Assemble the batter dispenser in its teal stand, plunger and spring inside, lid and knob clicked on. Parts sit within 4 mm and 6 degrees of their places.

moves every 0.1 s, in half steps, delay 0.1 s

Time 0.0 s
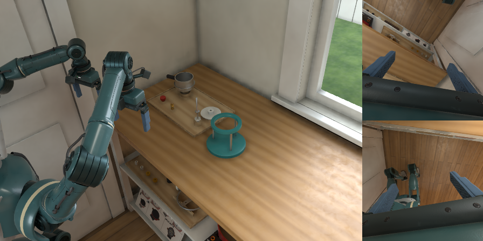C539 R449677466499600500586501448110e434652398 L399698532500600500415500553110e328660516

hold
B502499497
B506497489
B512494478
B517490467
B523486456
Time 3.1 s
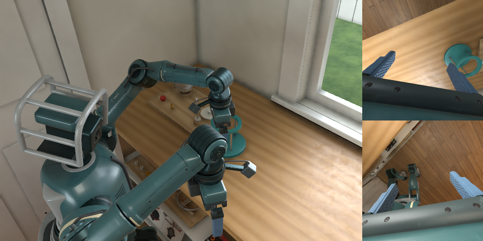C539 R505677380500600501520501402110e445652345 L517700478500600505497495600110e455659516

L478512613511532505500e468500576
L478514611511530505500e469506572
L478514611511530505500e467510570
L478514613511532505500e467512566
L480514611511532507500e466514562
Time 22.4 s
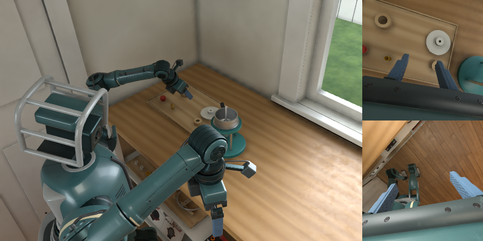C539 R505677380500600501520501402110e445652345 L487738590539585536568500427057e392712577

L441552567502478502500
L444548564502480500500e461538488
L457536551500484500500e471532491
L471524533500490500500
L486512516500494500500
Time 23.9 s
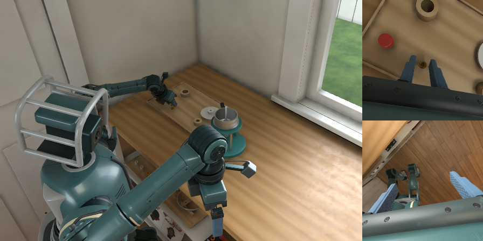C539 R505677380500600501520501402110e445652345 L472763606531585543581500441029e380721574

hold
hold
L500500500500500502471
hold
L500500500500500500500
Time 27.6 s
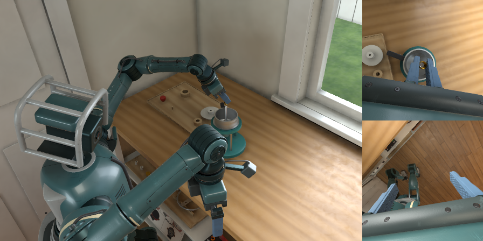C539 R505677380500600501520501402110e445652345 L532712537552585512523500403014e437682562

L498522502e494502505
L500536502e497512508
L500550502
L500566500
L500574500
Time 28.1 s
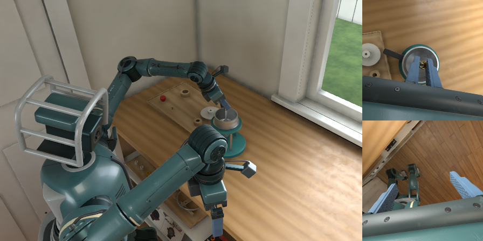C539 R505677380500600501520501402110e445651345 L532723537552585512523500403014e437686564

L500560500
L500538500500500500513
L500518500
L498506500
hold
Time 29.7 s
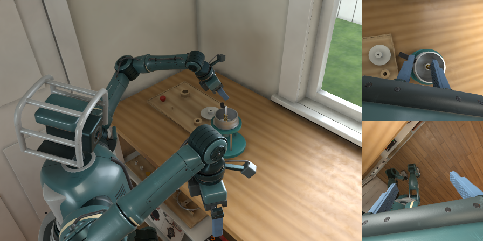C539 R505677380500600501520501402110e445652345 L529712551550585517531500405045e431685566

L478516597500480500500e470514517
L478526595502480500500e474518517
L479542591502480500500
L482562576500484500500
L486578558500488500500
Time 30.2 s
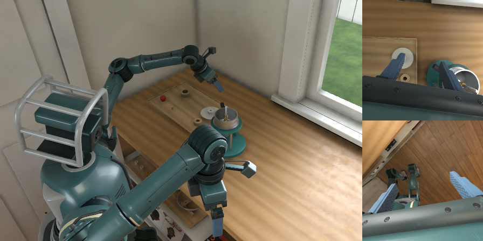C539 R505677380500600501520501402110e445651345 L523722579546585526549500413072e424691571

L491586543500492500500
L492592535500492500500
L491596531500492500500e489524507
L493590529500494500500
L494566523502494500500
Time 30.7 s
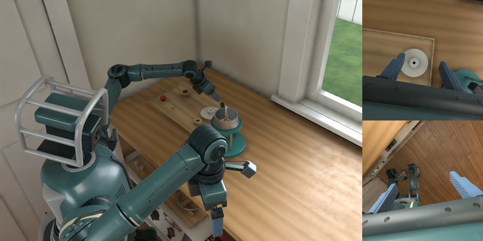C539 R505677380500600501520501402110e445652345 L521747589544585529556500417072e421700574

L496546515
L497522506
hold
hold
hold
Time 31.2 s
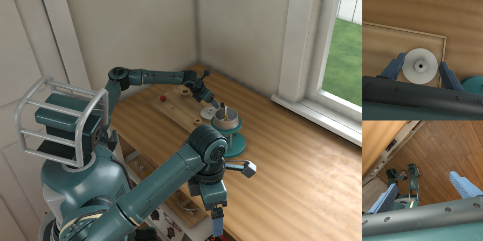C539 R505677380500600501520501402110e445652345 L520754591544585531557500418072e421702575

hold
hold
L502498500
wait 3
L498512498500500500472
L495524494
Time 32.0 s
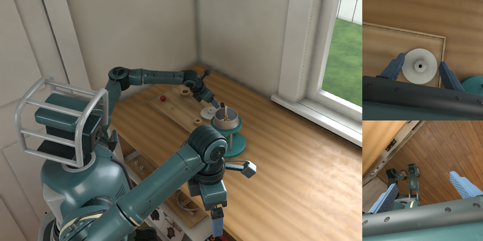C539 R505677380500600501520501402110e445652345 L520754591544585531557500418069e421702575

L495536494
L496542496
L498540498498500500500
L498528500
L500514500
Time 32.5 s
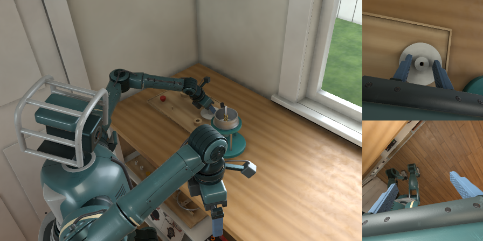C539 R505677380500600501520501402110e445652345 L519764590544585530557500418044e421705575

L500504500
hold
L500500500500500500460
L500500500500500500460
L500500500500500500460
L500500500500500500466
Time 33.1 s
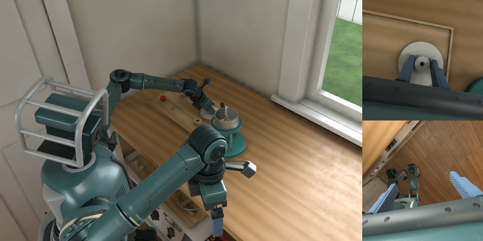C539 R505677380500600501520501402110e445652345 L519764590544585530557500418029e421705575

hold
hold
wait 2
L500482500
L500458500
L502428496e498478498
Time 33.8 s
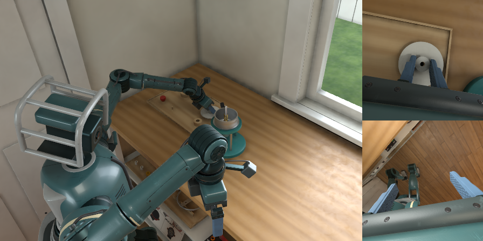C539 R505677380500600501520501402110e445652345 L519760590544585530557500418029e420704575

L503406490e498470496
L506398479500504500500e501468494
L507400471500510500500
L510400465500510500500
L510404461500510500500
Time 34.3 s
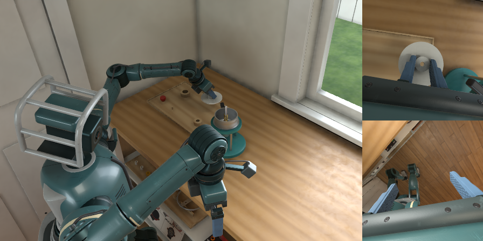C539 R505677380500600501520501402110e445652345 L521730583546585527552500414029e421696573

L511406455500512500500
L513412448500512500500e520462484
L517428434500514500500e524462481
L521448417500518500500e528466479
L526474403500518500500e530474479
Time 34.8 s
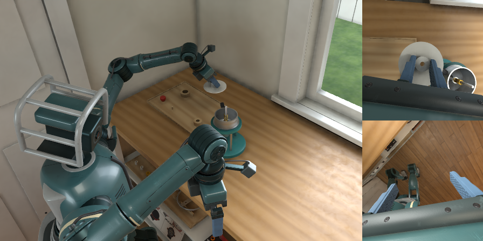C539 R505677380500600501520501402110e445652345 L525711564549585521539500408029e427686569

L525492397500518500500e532480481
L525504395500520500500e534486480
L526506401500520500500e534486478
L520504423500514500500
L512502446498510500500
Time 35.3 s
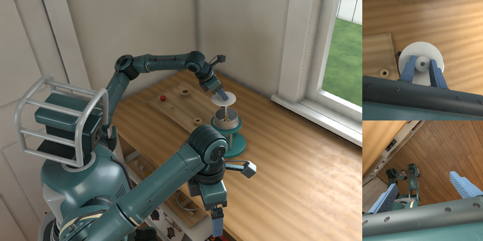C539 R505677380500600501520501402110e445652345 L531712540551585514525501403029e436682563

L505502473
hold
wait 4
L500500502
hold
hold
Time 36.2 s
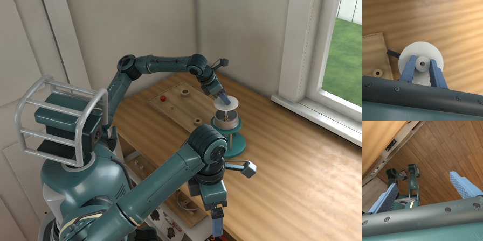C539 R505677380500600501520501402110e445652345 L531712537551585512523500403029e437682562

hold
L500508500
L500514500
L500518500
L500520500
L500526500502500500500
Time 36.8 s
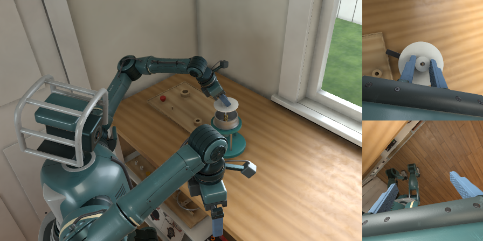C539 R505677380500600501520501402110e445652345 L531715537551585512523500403029e437683563

L500534500
L500538500
L500542500
L500538500e496508504
L500530500
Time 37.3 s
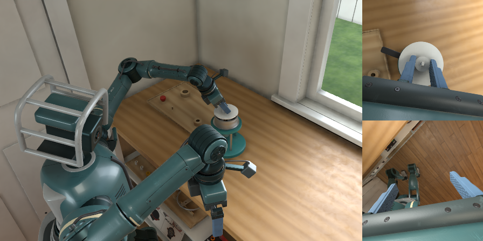C539 R505677380500600501520501402110e445652345 L532725537551585512523500403029e436687565

L500526500
L500534500
L500534500
hold
L498522500
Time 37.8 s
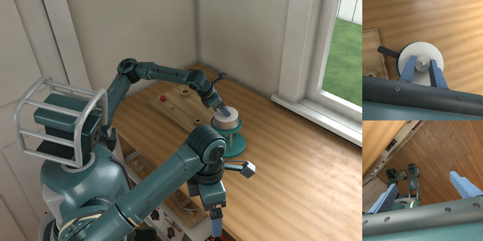C539 R505677379500600501520501402110e445652345 L532726537554583513523500403029e436687565

L498510500
L500496500
L500486500
L500484500
hold
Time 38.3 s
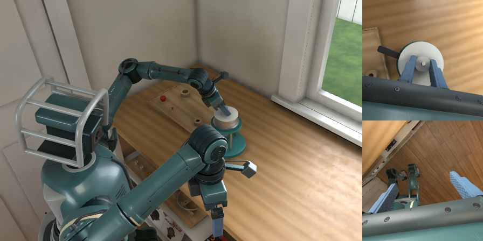C539 R505677380500600501520501402110e445652345 L532725537551585512523500403029e437687564

hold
hold
L498500500
L498506500
L500510500
L500510500500500500515
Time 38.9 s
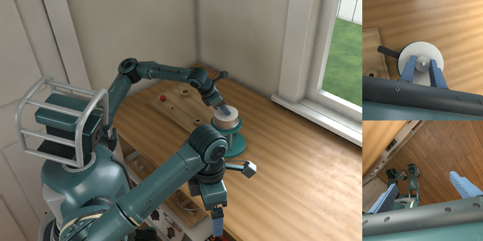C539 R505677380500600501520501402110e445652345 L532726537552585512523500403029e437687565

hold
hold
hold
hold
hold
L500482500
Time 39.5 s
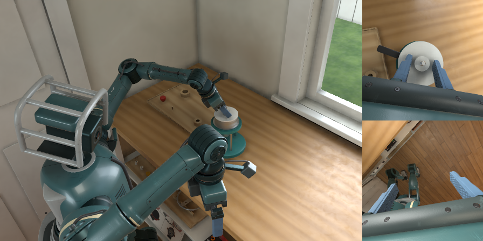C539 R505677380500600501520501402110e445652345 L532726537552585512523500403043e436687565

L498458502
L489434513500496500500e489474495
L475428529500492500528e476474501
L456458555500486500500e456496519
L438500577500482500500e439518533
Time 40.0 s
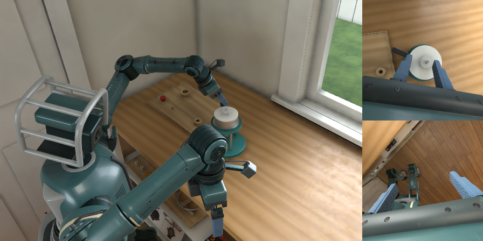C539 R505677379500600501520501402110e445652345 L526713544551585515529500404053e431683566

L433522586500480500500
L431528586500480500500
L432532584500478502500
L434538581500474502500
L434542581500474500500
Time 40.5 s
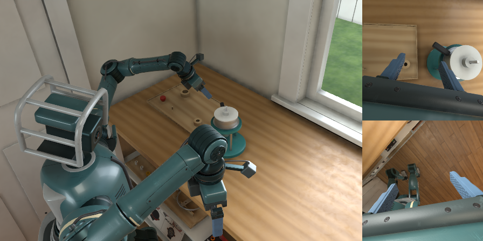C539 R505677380500600501520501402110e445652345 L507720568546585526548500412072e413695575

L434544579500476500500
L432548580500476502500
L436546579500476502500
L434546581500476500500
L434546581500478500500
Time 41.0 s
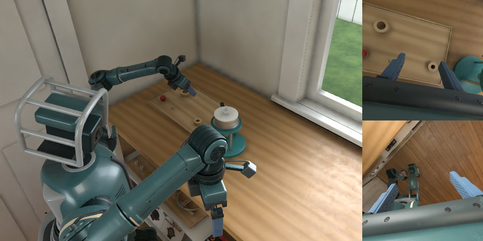C539 R505677380500600501520501402110e445652345 L489733590540585535567500426072e396709577

L436544577500478502500
L434544579500476502500
L436544577500478500500e459538488
L436546577500478500500e461540488
L434546579502476500500
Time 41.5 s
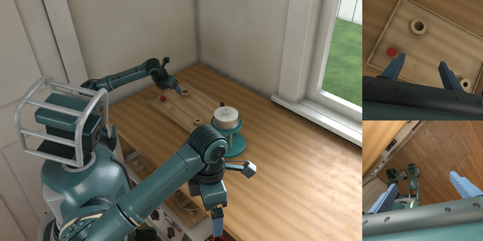C539 R505677380500600501520501402110e445652345 L470747614530585543583500444072e383719575

L436544577502476500500
L450532560500482500500
L466522540500488500500
L484512520
L494504505
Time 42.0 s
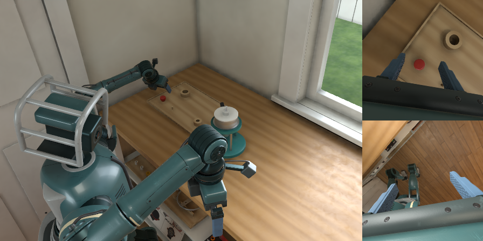C539 R505677380500600501520501402110e445651345 L460753626525585547589500454072e378723573

hold
L500500500
L500502500500500500472
L502514498
L502530496
L500542496
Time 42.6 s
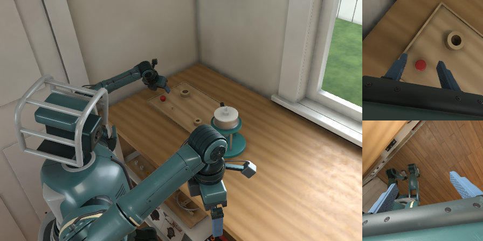C539 R505677380500600501520501402110e445651345 L460756626525585547589500454054e377723573

L500546498e498508498
L500544498e498508498
L500532500e500502500
L500518500e500502500
hold
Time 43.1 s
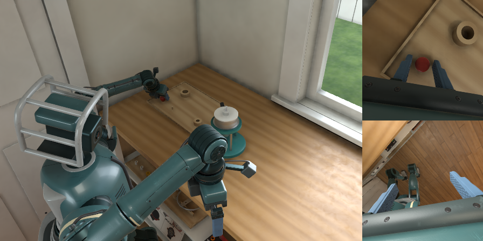C539 R505677380500600501520501402110e445652345 L460766626524585547589500454044e376725572

hold
L500498500500500502460
L500500500500500502460
L500500500500500500461
hold
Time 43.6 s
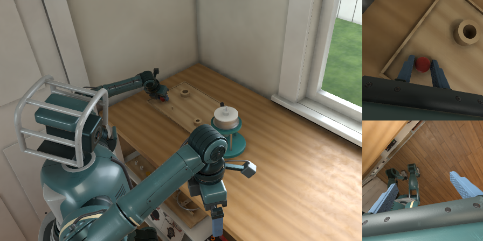C539 R505677380500600501520501402110e445652345 L460766626524585547589501454029e377725572

hold
hold
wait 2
L500482500
L502460498
L509434491
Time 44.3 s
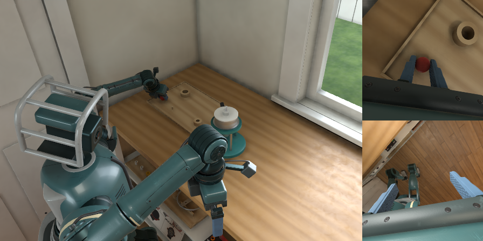C539 R505677380500600501520501402110e445652345 L460762626524585547589500454029e377724572

L516416482
L530422465500508500500
L545440447500518500500
L554452436500522500500
L559458429500522500500
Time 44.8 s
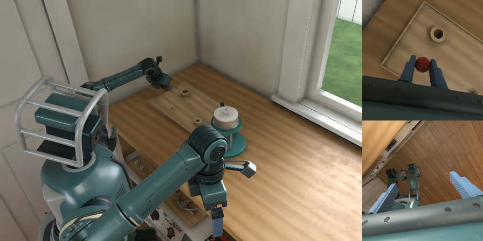C539 R505677380500600501520501402110e445652345 L469743614529585544583500444029e383719575

L563460429500522500500
L563458427500522500500
L563458427500522500500
L561458427498522500500
L562458425498522500500e548454501
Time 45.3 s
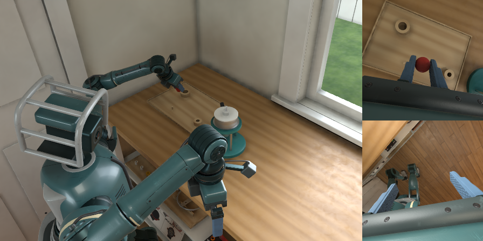C539 R505677380500600501520501402110e445652345 L486732594538585537570500428029e394710577

L562458425500520500500e546448499
L561456427500520498500e550452497
L561458427500522500500e553454492
L561460427500522500500
L560458425500522500500
